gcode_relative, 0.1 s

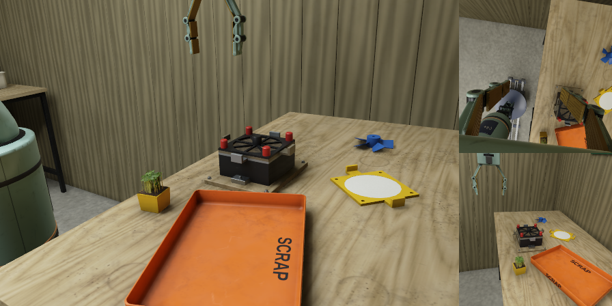R 577 -311 292, 1 1 -100, 0 -100 -1, 139. Base. Camera -371 -1000 408, 77 53 -35, 55 -83 -5

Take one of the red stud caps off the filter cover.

G91 G1 X-10.9 Y-19.2 Z-2.4 A0.2 B0.0 C-0.2 S104.3
